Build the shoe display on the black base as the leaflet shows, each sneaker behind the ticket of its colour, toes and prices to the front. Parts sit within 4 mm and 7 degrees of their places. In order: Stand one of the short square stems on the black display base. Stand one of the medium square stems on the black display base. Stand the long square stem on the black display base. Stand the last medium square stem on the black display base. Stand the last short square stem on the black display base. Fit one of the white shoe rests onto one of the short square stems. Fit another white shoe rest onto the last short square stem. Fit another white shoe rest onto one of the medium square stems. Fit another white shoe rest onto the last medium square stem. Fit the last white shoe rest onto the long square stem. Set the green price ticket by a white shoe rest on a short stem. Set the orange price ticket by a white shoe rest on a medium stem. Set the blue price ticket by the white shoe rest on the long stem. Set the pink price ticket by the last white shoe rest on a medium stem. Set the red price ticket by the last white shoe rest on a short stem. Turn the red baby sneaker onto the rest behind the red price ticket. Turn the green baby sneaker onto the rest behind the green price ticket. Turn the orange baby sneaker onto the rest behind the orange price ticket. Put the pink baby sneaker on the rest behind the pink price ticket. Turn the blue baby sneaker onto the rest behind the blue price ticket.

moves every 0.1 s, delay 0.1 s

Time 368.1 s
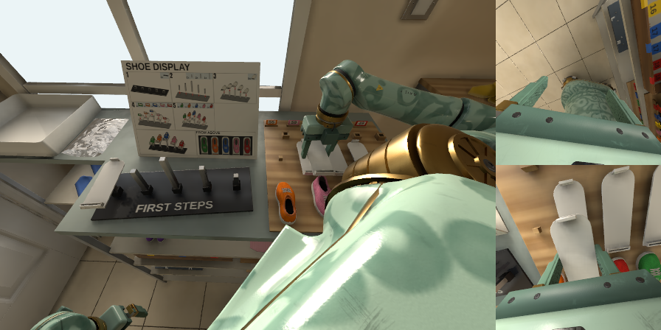C549 R550599345501600502600499502057e609551309 L419661244500600500565500576110e464615189 E450549

R447494488
R448494485500499501500
R449494482
R449494480499499501500
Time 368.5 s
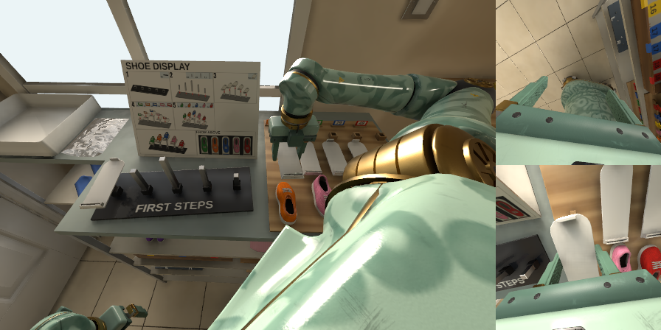C549 R525596340501600503600499504057e596544329 L420661244500600500565500576110e464615189 E450549

R448494483499499501500
R449495487499499501500
R454497489
R461499491500499501500
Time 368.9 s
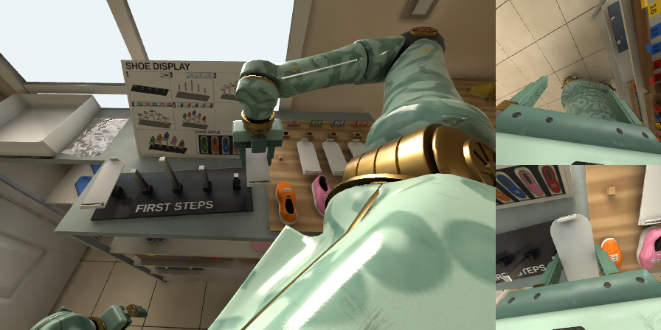C549 R506594333501600502600499505057e573530345 L420661244500600500565500576110e464615189 E450549

R475504494500499501500
R488508498
R497507500
hold
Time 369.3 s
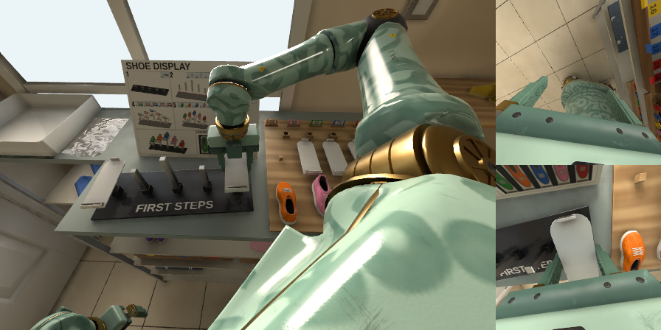C549 R492595330501600502600499507057e560526350 L420661244501600500565500576110e464615189 E450549

hold
hold
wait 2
R500502500
R499505500499500500500
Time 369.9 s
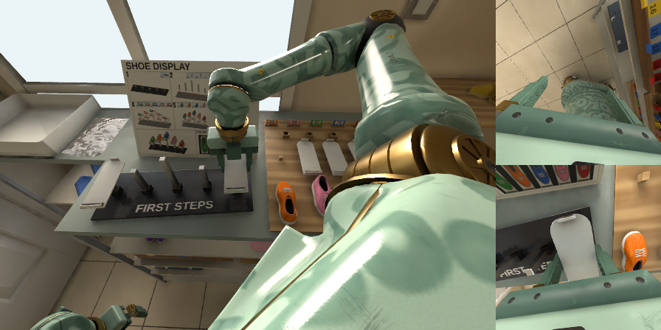C549 R492596330500600502600500506057e560526350 L420661244501600500565500576110e464615189 E450549

R500506500
R500504500
R500504500
R500504500
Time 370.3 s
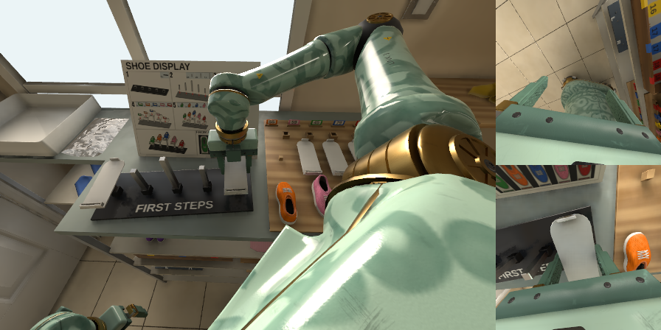C549 R491599331500600501600500506057e559527350 L420661244501600500565500576110e464615189 E450549

R500504499
R500505499
R501506500
R501506500
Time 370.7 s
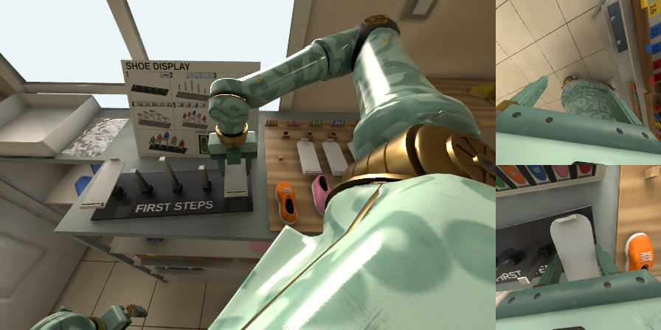C549 R491601330500600501600500506057e559528350 L420661244501600500565500576110e464615189 E450549

R500504500
hold
hold
hold
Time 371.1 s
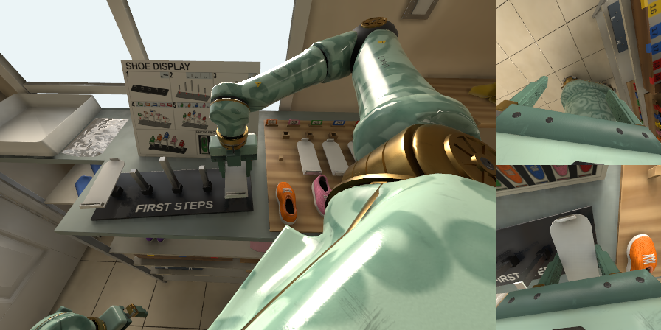C549 R491603331500600501600500506057e558529350 L420661244501600500565500576110e464615189 E450549

R500501499
R500503499
R500504500e497499500
R501503500500499500515e499497500
R501502500
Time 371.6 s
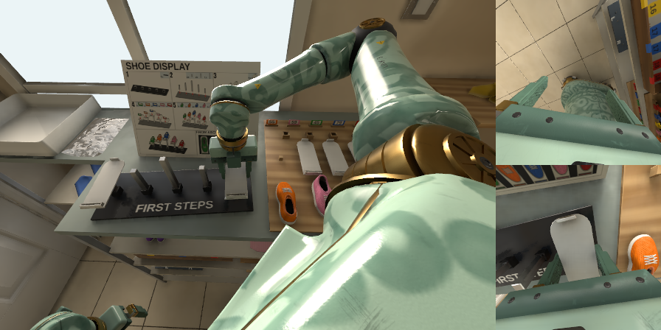C549 R491604331500600501600500506057e558529350 L420661244501600500565500576110e464615189 E450549

R500500500500500500500
hold
R500498499
R501492499
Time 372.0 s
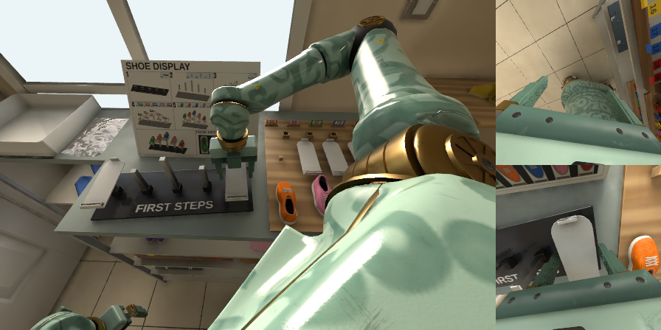C549 R491604331500600501600500507072e558528350 L420661244501600500565500576110e464615189 E450549

R502485500500500500504
R508478501500501500500
R517475503
R531482506500502500500
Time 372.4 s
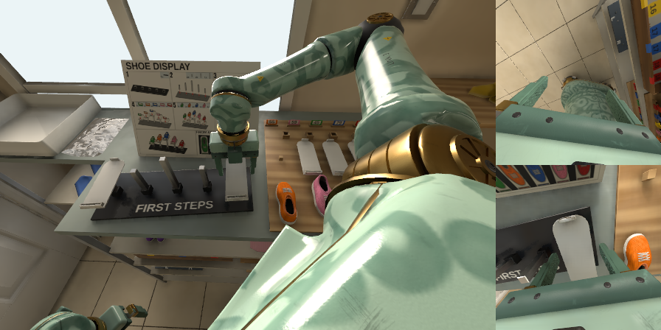C549 R493599331500600501600500506076e561527350 L420661244501600500565500576110e464615189 E450549

R544493507500502500500
R549501510500502500500
R548504513
R547505519500501499500
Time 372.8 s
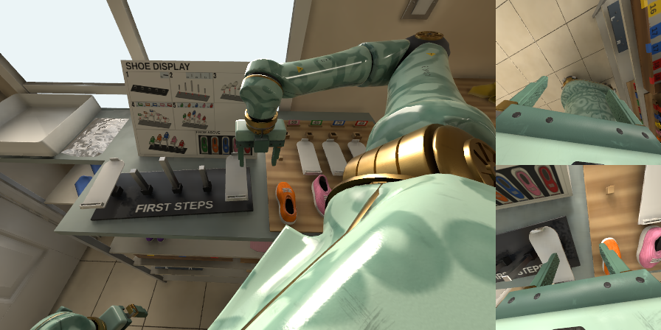C549 R509594334499600501600501504076e581534341 L419661244501600500565500576110e464615189 E450549

R545506523500502499500
R544508527
R542508529501502499500e523516470
R542508529501503499500e518513473
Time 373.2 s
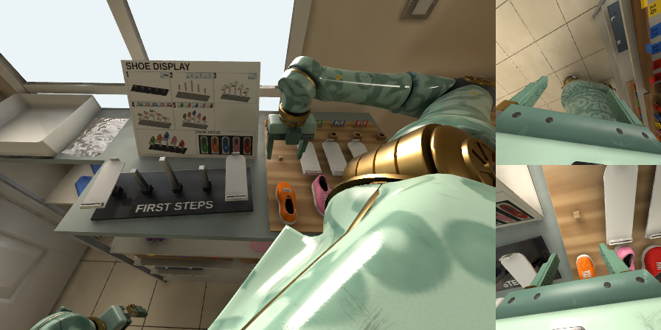C549 R528597344498600500600502502076e599546326 L419661244501600500565500576110e464615189 E450549

R541508528501503499500e516508476
R538509524501502499500e511505481
R531510519501502499500
R519510512
